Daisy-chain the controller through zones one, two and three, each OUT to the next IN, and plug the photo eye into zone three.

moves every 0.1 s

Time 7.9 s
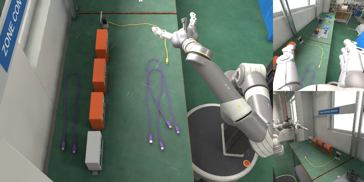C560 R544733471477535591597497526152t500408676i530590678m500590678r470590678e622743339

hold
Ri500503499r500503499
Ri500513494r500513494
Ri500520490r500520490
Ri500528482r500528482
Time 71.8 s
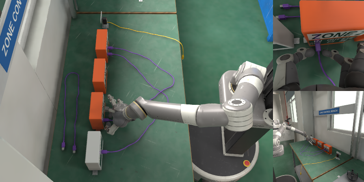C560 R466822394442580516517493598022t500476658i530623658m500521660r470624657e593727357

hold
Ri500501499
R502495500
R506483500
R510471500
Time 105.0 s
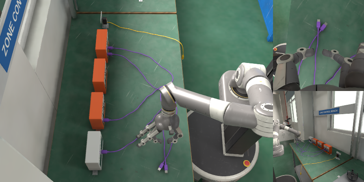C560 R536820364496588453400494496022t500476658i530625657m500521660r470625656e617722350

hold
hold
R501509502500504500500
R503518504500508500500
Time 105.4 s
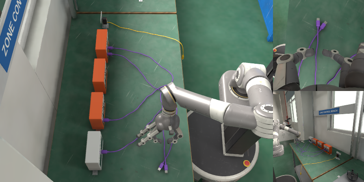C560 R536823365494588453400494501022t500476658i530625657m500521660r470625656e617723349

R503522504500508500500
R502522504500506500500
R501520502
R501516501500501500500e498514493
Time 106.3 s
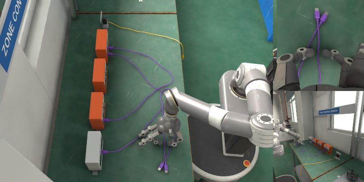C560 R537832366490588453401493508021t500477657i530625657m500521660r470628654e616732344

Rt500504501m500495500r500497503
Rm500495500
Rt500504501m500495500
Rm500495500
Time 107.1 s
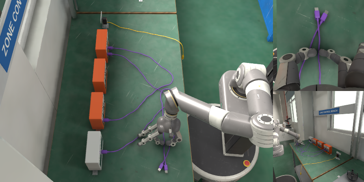C560 R537832366490588454401493508004t500483658i530625657m500510660r470627655e617732344

Rt500504500m500495500
Rt500504500m500495500
Rt500504500m500495500
Rt500499500m500499499
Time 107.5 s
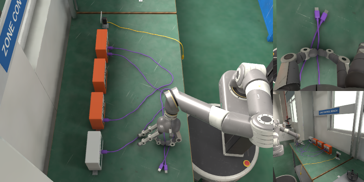C560 R537832366490588454401493508000t500486658i530625657m500506661r470627655e617732344

R500504500t500508495i500497503m500487491r500496504
Rt500516490i500493506m500475481r500492507
Rt500522486i500493506m500468473r500490508
Rt500521486i500492506r500491508
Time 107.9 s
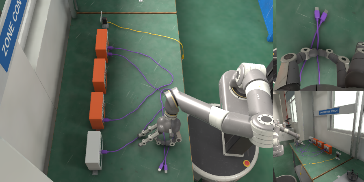C560 R537832366489588454401493509000t500486657i530621661m500506660r470627655e617732344

Ri500492506r500493506
Rt500521485i500492506m500467472r500493506
Ri500492505
Ri500492505
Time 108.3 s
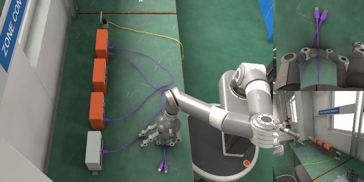C560 R537832366489588454401492509000t500487658i530610668m500506661r470626656e617733344

R501502500i500492505
R501492500i500492505
R501480500t500522485
R500471502m500466471r500492506
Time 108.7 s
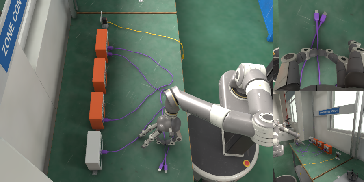C560 R537828366490588454401493509000t500487658i530601674m500506661r470620661e618729345

R499471508t500519487i500498501m500470476r500492506
R499480520t500516489i500497501m500473480r500492506
R499491532t500514491m500477483r500492505e482485514
R498497538t500512493i500497501m500481487r500492505e475488516
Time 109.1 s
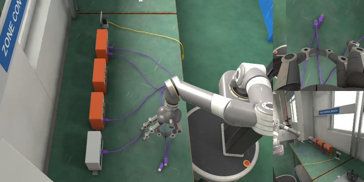C560 R537819375490588454401494509000t500487659i530597676m500506662r470611667e616721351

R498500538i500497501r500492505e473489517
R499505536r500492505e473492516
R499510531t500513492m500479485r500492505e473497514
R499514522t500512493i500499500m500481487r500491504e478502509
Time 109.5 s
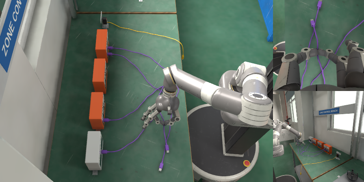C560 R536821390491588453401494509000t500487659i530594677m500506662r470602673e603717358

R499515515e482506505
R500510507r500495502
R500503502t500512492
Ri500501500
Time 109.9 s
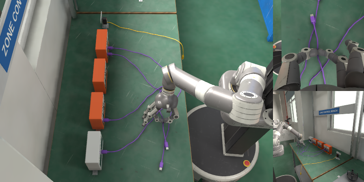C560 R536826394491588453401494509000t500487659i530594677m500506662r470595676e598719360

hold
hold
Rt500506494i500508496m500489490r500508496
Rt500497497i500517491m500504495r500517491
Rt500490499i500528482m500514498r500526483
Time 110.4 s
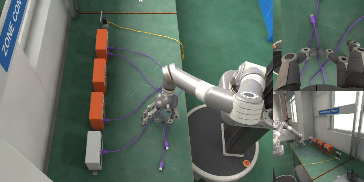C560 R536826394491588454401494509000t500487658i530602673m500507661r470601673e599719360

Rt500489500m500516499r500521486
Ri500512491r500515489
Ri500505495m500506500
Rt500498500m500501500
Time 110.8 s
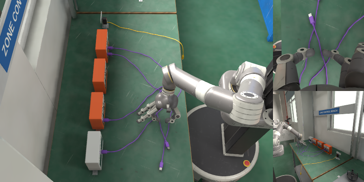C560 R536826394491588454401494509022t500477658i530622659m500522660r470624657e599719360

Ri500503497
Ri500503497
Ri500503497
Ri500503497
Ri500503497
R500498499i500503497
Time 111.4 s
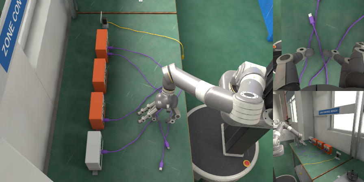C560 R536826394491588454401494509023t500476658i530619662m500522660r470625657e599719360

R500489493500498501500
R501480485501496501500i500506494
R503482468502493502500e532497488
R504490454503489503500e537505481
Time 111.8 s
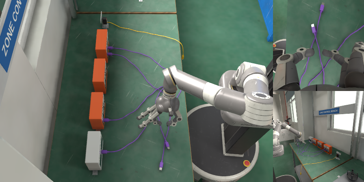C560 R536819384492589455400491500023t500476658i530618662m500522660r470625657e608716357

R504500455503490502500e529509483
R503505467501493502500e518509488
R501505484500496501500
hold
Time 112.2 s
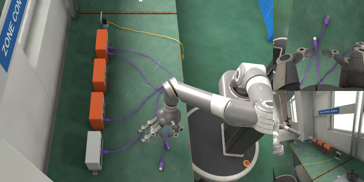C560 R538820372495590457401489490023t500476658i530619662m500522660r470625657e617720351

R500500500
hold
R500500500499500500500
R500504499496498500500
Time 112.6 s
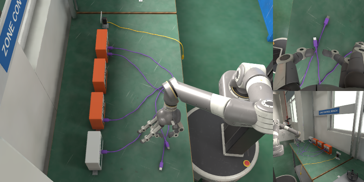C560 R538820372495589455401489490023t500476658i530619662m500522660r470625657e617719352

R501508497493496500500
R502511496491496500500
R502511496489495500500
R502512496489495500500
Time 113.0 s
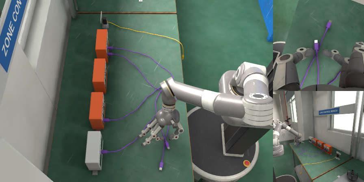C560 R538825370499582442402487484023t500476658i530619662m500522660r470625657e607717357

R501513496491496500500
R501515497494497500500
R500516499e485511500
R500510500499500500500e493509497
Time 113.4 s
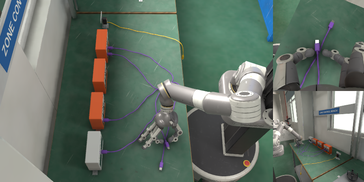C560 R539832368501577436403486482023t500476658i530619662m500522660r470625657e598718360

hold
hold
hold
Rt500504501m500497501
Rm500496500
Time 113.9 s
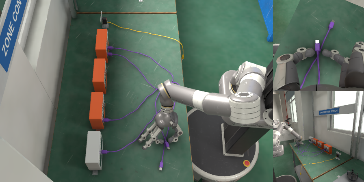C560 R539832368501577436403486482022t500476657i530619662m500522660r470625657e597719360

Rt500504500m500495500
Rt500504500m500495500
Rm500495500
Rt500503500m500495500
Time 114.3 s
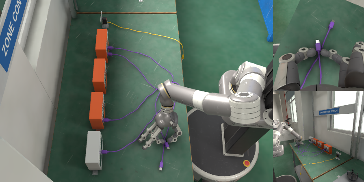C560 R539832368501577436403486482012t500481658i530619662m500516660r470625657e597719360

Rt500499499m500499499
Rt500502498i500504496m500495497r500498501
Rt500504497i500500499m500492495r500494505
Rt500503498i500496503m500495497r500492506
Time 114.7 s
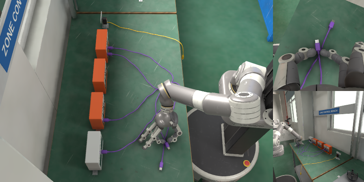C560 R539832368501577436403486482011t500481658i530618663m500515660r470623659e597719360

Rt500503499i500495504m500496498r500492506
Ri500497502r500492506
Ri500499501r500492505
Rt500504499i500499501m500495498r500492505
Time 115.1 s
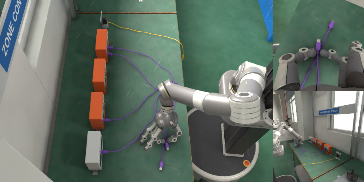C560 R539832368501577436403486482009t500482658i530609669m500514659r470615665e597719360

Rt500504498i500499500m500493497r500492505
Rt500505497m500492496r500492505
Rt500506497i500499501m500491496r500492505
R500500500t500507496i500495503m500489494r500492505
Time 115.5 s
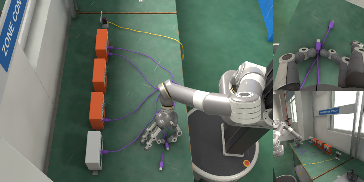C560 R539831368500577436403485482009t500482658i530608670m500514660r470612666e598719360

R499490501t500512493i500496502m500482489
R496477504500501498500t500516490i500499501m500475483r500492505
R491469511500505499500i500498501r500492504e507485510
R486468518500510499500t500514492i500496502m500479488r500492504e507487508
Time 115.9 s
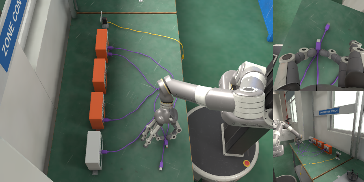C560 R536823371498577436402486486008t500482658i530606672m500513660r470603672e600714363

R483478523500514499500t500511494i500497502m500485492r500491504e501494505
R482491526500517500500t500512493i500497501m500484491r500494503e495502501
R482498528499519500500t500514492m500481489r500495503e492508498
R483500528499519500500t500515490i500501499m500478486r500498502
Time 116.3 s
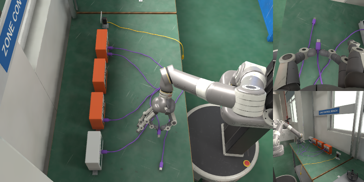C560 R529817380486577438401487507008t500482659i530601674m500513660r470595675e599714364

R483500528500519500500t500517489i500498501m500476484r500499501
R483500528500519500500t500518488i500497501m500474482
R482500528500519500500i500497501
R482500529500519499500i500498501e492517489
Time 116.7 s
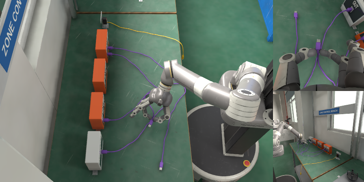C560 R520817395467577445408488538008t500482659i530598675m500513660r470594677e595719362

R483500528500520500500i500497501
R483500527500519500500
R483499528500519500500
R483500528500519500500
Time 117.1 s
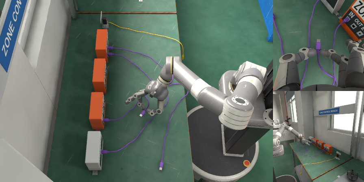C560 R512817407453577457424489564008t500482659i530595676m500513660r470594677e591727358

R483500528501519500500e493526489
R483499528500520500500e493528489
R483500527500520500500
R483500528500519500500
